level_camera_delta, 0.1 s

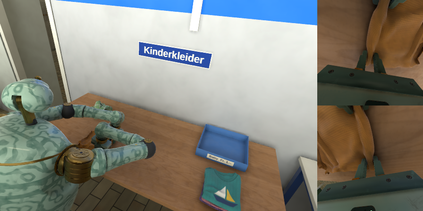R -309 848 821, -19 97 13, 90 22 -37, 21. L -261 848 933, -22 97 6, -90 -22 39, 21. Base. Camera 1665, 3 51 86, 100 -6 0

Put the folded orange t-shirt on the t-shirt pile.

R500501501500500500492 L499503501500500500492
